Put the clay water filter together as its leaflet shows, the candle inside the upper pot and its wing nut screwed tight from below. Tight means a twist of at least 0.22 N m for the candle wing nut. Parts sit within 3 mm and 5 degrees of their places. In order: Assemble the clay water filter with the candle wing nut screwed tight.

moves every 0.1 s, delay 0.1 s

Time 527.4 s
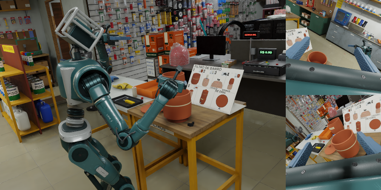C518 R528577532519507598593530480110e468628486 L468526629590507456457489410110e416584695

hold
R500497500 L500497500
R500490500e500491500 L500490500e500490500
R500482500e500482500 L500482500e500482500
R500476500e501476500 L499476500e501476500
R500475500e502476499 L500475500e502474500
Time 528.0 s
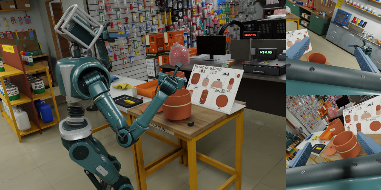C518 R528570532519507598593530480110e468621486 L468519629590507456457490410110e417577695

R500476500e501477499 L500476500e501476500
R500482500e498480501 L500482500e498481500
R500490500e496487502 L500491500e497491500
R500498500
hold
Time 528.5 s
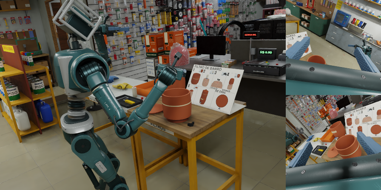C518 R528562532519507598593530480110e468613486 L468512629590507456457489410110e416570695

hold
hold
hold
B507501500
B521504500
B537507500
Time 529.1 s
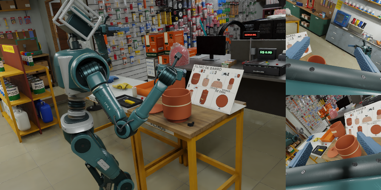C518 R529562532519507598593530480110e471613488 L469512629590507456457490410110e419570697

B547509500
B548510500
B542509500
B527505500
B511502500
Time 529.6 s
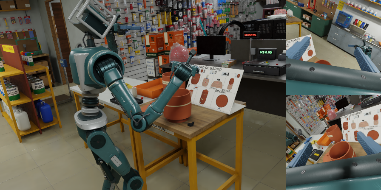C518 R549563546519507598593530480110e489613500 L489512643590507456457489410110e437570709

hold
hold
hold
hold
hold
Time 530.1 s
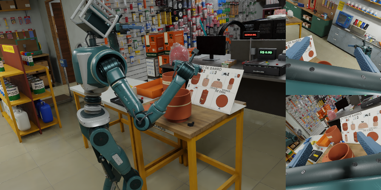C518 R549562546519507598593530480110e489613500 L489512643590507456457489410110e437570709

hold
hold
hold
R501504509497500500475
R501508521493500501500
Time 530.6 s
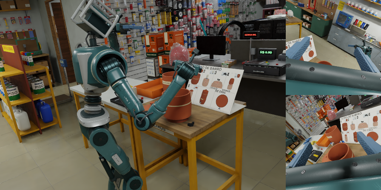C518 R549563546519507598593530479110e489613500 L489512643590507456457490410110e437570709

R502512535488499501500
R503516545485499501500
R503518549483499501500e516490502
R502519550482500502500e520488505
R503518549482500502500e524486507
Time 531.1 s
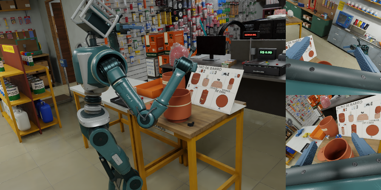C518 R550570567517531594593526474085e496609501 L489512643590507456457490410110e437570710

R503518549483499501500e527484511
R504518549483499501500e530484518
R503518548483500502500e530484525
R503518547483500502500e530483532
R503517548483499501500e528483538
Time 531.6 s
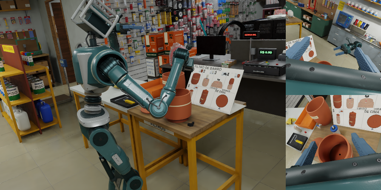C518 R551579593515559579593519469085e510600512 L489512643590507456457490410110e437570710

R504517548483499501500e526482542
R504517548482500501500e523480546
R503518547482500502500e519480548
R503519546483499502500e514480549
R503524544484499501500
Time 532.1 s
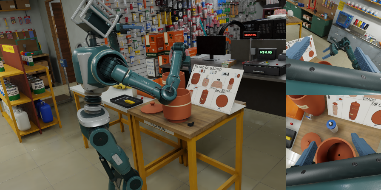C518 R552589617512581557594510466085e521590536 L489512643590507456457490410110e437570710

R503530541485499501500
R502537536487500501500
R502541532489500501500
R502545528490500501500
R502544524492500501500
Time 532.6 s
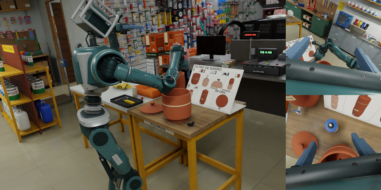C518 R553607637510593536594503466085e520586555 L489512643590507456457490410110e437570710

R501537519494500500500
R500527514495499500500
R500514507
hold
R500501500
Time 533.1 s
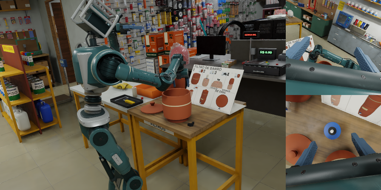C518 R553621644510596527594500467085e518586562 L489512643590507456457489410110e437570710

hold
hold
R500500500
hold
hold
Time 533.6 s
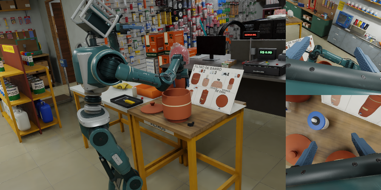C518 R553621644510596527594500467085e517586562 L489512643590507456457490410110e437570710

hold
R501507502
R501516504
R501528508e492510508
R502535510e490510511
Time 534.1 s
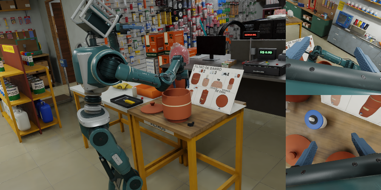C518 R553625645510596527594500467085e516588564 L489512643590507456457490410110e437570710

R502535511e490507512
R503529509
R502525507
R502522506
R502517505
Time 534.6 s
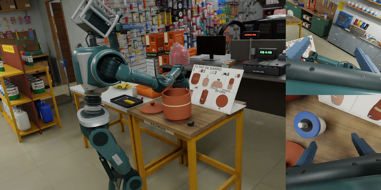C518 R554641650510596527594500467085e512589569 L489512643590507456457489410110e437570709

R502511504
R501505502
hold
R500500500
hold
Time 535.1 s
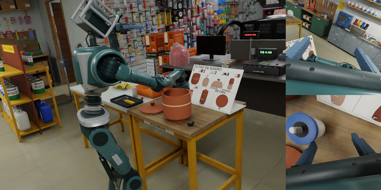C518 R554645651510596527594500467085e511589571 L489512643590507456457490410110e437570710

R500499499
R498492496
R496483494500501500500
R491473496502502499500
R486470504504503498500
R480478518507505497500
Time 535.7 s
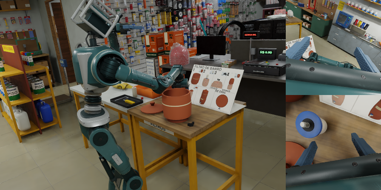C518 R551636650512595530593500464085e513591565 L489512643590507456457490410110e437570710

R479492531509507497500
R486507533507506497500e486507517
R496517527504503498500
R503522520
R506523516501500500500e495489518
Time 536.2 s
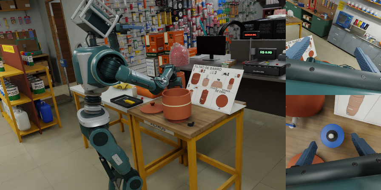C518 R545639664518591538590500457085e507592573 L489512643590507456457490410110e437570710

R507519512
R506513508
R503507504
hold
hold
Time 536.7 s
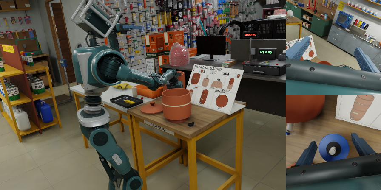C518 R547645668518591538590500457085e505589579 L489512643590507456457490410110e437570710

hold
R500500500500500500460
R500500500500500500460
R500500500500500500460
R500500500500500500460
R500500500500500500460
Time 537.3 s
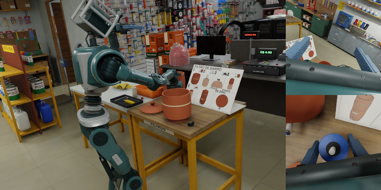C518 R547645667518591538590500457058e505589579 L489512643590507456457489410110e437570710

R500500500500500500460
R500500500500500500490
R500500500500500500490
R500500500500500500490
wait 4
R500489500 L500500500500500500470
R500476500
R500459500
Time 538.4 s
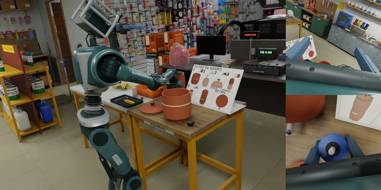C518 R547641667518591538590500457057e507588578 L489512643590507456457489410100e437570710

R499448500
R499443500 L501503500500501500500
R499443499501500501500 L502508501500502500500
R496443497505500502500 L504516502500505499500
R493445494509500503500e511496486 L506523503500507498500
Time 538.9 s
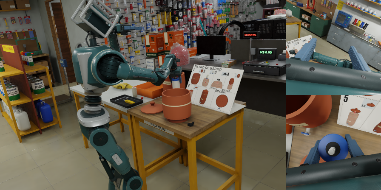C518 R547613667517590541590503457057e513580575 L490515644588507453454490412080e436575709

R490457490513500505500 L508527503500509498500
R487469487516500507500 L508529504501509499500
R486481486518500508500 L509530504501509499500
R486486486518500507500 L508531504500510498500
R486489486518500507500 L508531504500510498500
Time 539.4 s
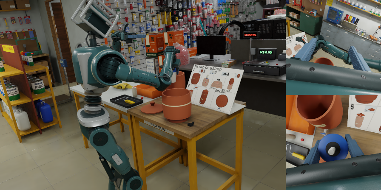C518 R541597660508576564588525460057e516589561 L494530646579504439439492421080e428596701

R485489486519499507500 L508531504500510499500
R485489485519499508500 L508531504501509498500
R486489485518499507500 L508531504501509498500e492524480
R487488486518500507500 L508530504501510499500e495520481
R487488485518500507500 L508531504500510499500
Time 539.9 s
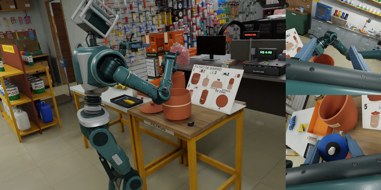C518 R534591653498552585584548473057e510604547 L498546648567502426426494433080e423610691

R486488485518500507500e478526483 L508531504500510498500
R486488485518499507500e476526485 L507531504501510498500
R486488485518499507500 L507530504501509499500
R487487484518500507500 L507530505501509499500
R487487483518500507500 L507530505500509498500
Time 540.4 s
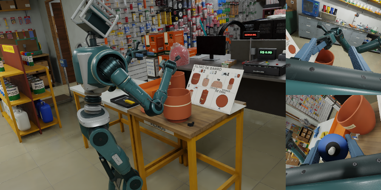C518 R527585644493521597576565491057e498616538 L502562650554501416416497446080e422616684

R487487484518499507500 L507529505500509498500
R487487483519499508500 L507529504501509499500
R487487483518500508500 L506525504501508499500
R487487483518500507500 L505519503500506499500
R488487483518500507500 L503512502500504499500
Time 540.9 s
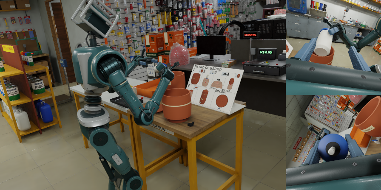C518 R521578635493489599566574513057e483625533 L505576653540500409409500460080e424617682

R490489486515499506500
R493492490511499504500
R496495495506500502500
hold
hold
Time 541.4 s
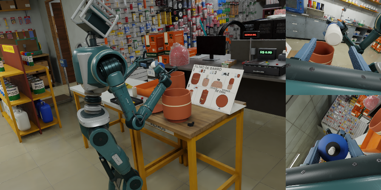C518 R518575630494472596561575526057e474628533 L506577653539500408408500461080e424617682

hold
L504500491
L507499481
R500500500 L510498471
L512498468499500500500e512505485
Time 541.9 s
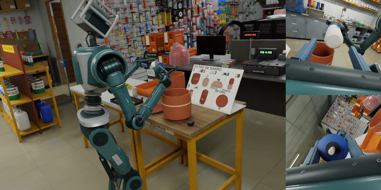C518 R518575630494472596561575526057e474628533 L508577646539500408408500461080e426618679

L512499470e512505484
L511499474
L507500480
L505500486
L503500493
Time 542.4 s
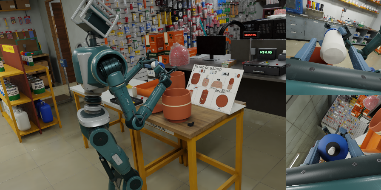C518 R518575630494472596561575526057e474628533 L513576634539499408408500461080e431619674

hold
L500500500
hold
L499500500500500500460
L500500500500500500460
L500500500500500500460
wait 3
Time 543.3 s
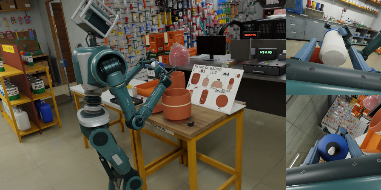C518 R518575630494472596561575526057e474628533 L514576633539499408408500461076e431619673

L500500500500500500460
L500500500500500500460
L500500500500500500460
L500500500500500500490
L500500500500500500490
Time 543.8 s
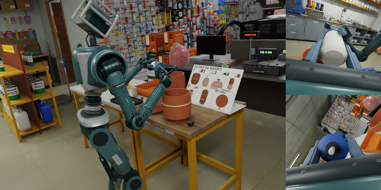C518 R518575630494472596561575526057e474628533 L514576633539499408408500461053e431619673

L500500500500500500490
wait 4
B500500496
B501499484
B503497468
B505496451
B506495439
B506495431
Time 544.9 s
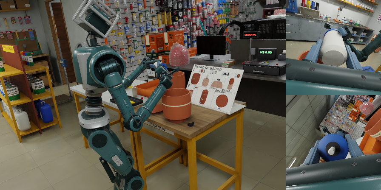C518 R524575619504472596563575519057e470628526 L520576622529499404404500471053e445619670

B506494429
B506494431
B506495439
B505497451
B503498465
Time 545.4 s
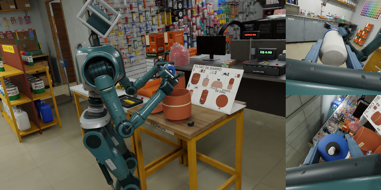C518 R534575591527472592566575503057e459628514 L531576595505499400400500495053e469619660

B501499482
hold
hold
hold
hold
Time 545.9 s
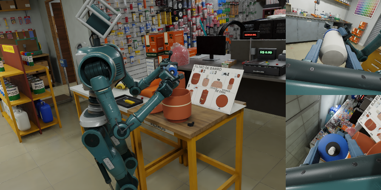C518 R535575586531472591566575500057e457628513 L532576590501499400400500499053e471619659

hold
R500500500500500500515
hold
hold
hold
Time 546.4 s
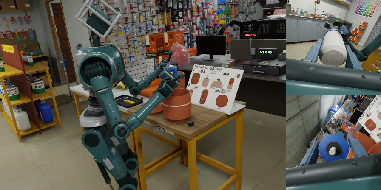C518 R535575586531472591566575500072e457628513 L532576590501499400400500499053e471619659

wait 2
R499501497
R497502487
R495504473
R492506459
R493509454499501502500
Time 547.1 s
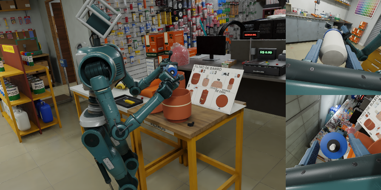C518 R534576578532472591566575500072e453628507 L532576590501499400400500499053e471619659

R499514464496504507500
R505519479494507512500e486496480 L500500500501500500500
R509521492493509515500e491496484 L500501501504501499500
R511520498493509516500e497496487 L501501502508501498500
R512521501492509516500 L502502502512502498500
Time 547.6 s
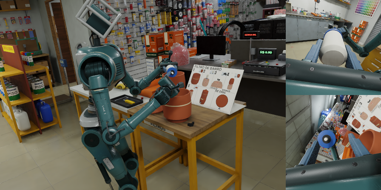C518 R535585565544487589551585486072e447626496 L532577590500503400400501500053e473618661

R512521501492510516500 L502503502516503497500
R511521501492510516500 L502504503518503497500
R510521500492509516500 L502504504518502497500
R510521500492509516500 L502504505517502497500
R510521500492510516500 L502504505517503497500
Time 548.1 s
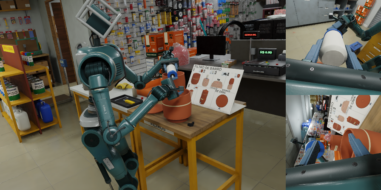C518 R541596565558515580522592467072e450625495 L533579592496533406400504505053e483608668

R510521500492510516500 L502504505518503497500
R510521499493509516500 L502503505518503497500
R509522499492509516500 L502503505518503497500
R509521499492509516500 L502504505518503497500
R509521500492510516500 L502504506518503497500e515476504
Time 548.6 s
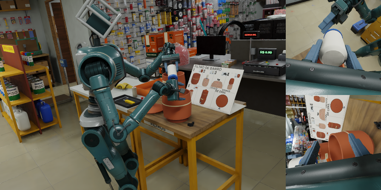C518 R546607565562543566489587453072e458626502 L534581594494561421401506513053e493596670

R508521500492510516500 L503505506517503497500e514472508
R508521499492509516500 L503506507517503497500e513470509
R508521499492509516500 L503507507518503496500e512470507
R508520499492509516500 L503507507518502496500e512470504
R507520500492509516500e523491507 L503507507518502497500e511471503
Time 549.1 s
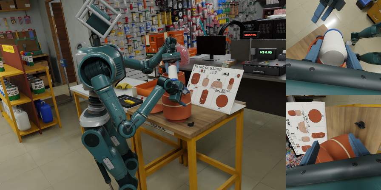C518 R550618565555569547457572445072e468624510 L535585597494584446402506520053e499581674

R506520499492509516500e527487497 L503507507518503497500e511471500
R506520498492510515500e529483491 L503506506518503497500e510472498
R506520498492509515500e529481492 L503506507517503497500e509473496
R506519499492509516500e529478495 L503506507517503497500e509473494
R506519500493509516500e529477498 L503506507518503497500e508474492
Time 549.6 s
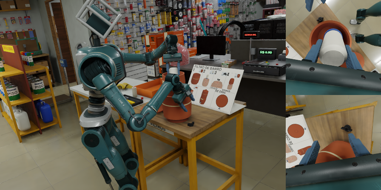C518 R553629565539588527431548445072e483615508 L537589601496597476404503526053e504566672

R506519500493509516500e528477500 L503505506517503497500e508476491
R505518499493509516500e527477503 L502503505513502497500e505481493
R505517499493509516500e526476507 L501502504509501498500e503487495
R505517500492509516500e525475510 Le501493498
R505516500493509515500e523475513
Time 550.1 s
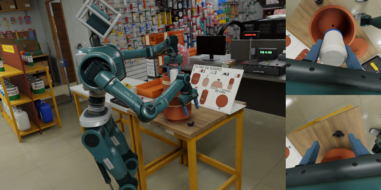C518 R556639565515599509413517454072e497602511 L538591604500600500405500530053e507557669

R504513500494507511500e518479511
R502509500496505508500e512484508
R501504500
hold
hold
